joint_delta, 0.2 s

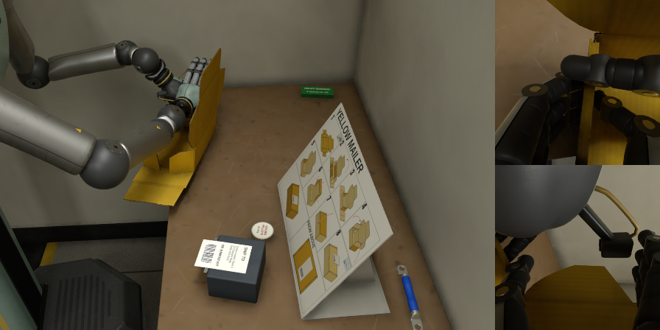R joints 51 13 -95 76 16 -1 57, 585 223 149, 47 87 -15, 7 13 99, 119, tips 0 -62 149, 23 74 147, 0 74 147, -23 74 147. L joints -1 16 1 105 -44 -56 123, 563 226 44, 59 -18 -79, -33 -95 -3, 3, tips 0 24 143, 23 2 146, 0 3 145, -23 3 143. Torso joints 815. Base. Camera 486 -1057 942, 13 74 -66, 98 -19 -2

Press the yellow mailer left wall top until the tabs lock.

R484491494467510522496507t500461479i500500500m500500500r500500500 L498500495496503501496497t500475489i500517490m500515492r500515491 T498 B500500500
